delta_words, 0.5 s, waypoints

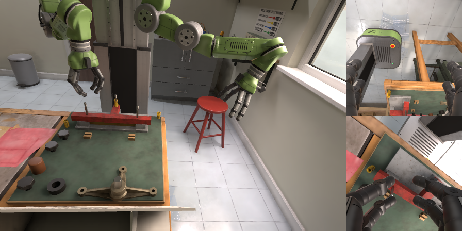R -285 335 624, 1 100 1, 74 -1 67, 27, tips 19 -21 146, 18 21 146, -18 22 146, -18 -22 146. L 274 356 649, -38 93 -4, 11 0 -99, 126, tips 18 74 147, 18 -74 147, -18 -74 147, -18 74 147. Base. Camera 487, 6 55 83, 99 -12 0

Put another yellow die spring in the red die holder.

R left 93 down 49 near 56 tipnear 1 ccw 41 open 1t500500500i500500500m500500500r500500500 L down 1 away 1t500500500i500500500m500500500r500500500 B500500500
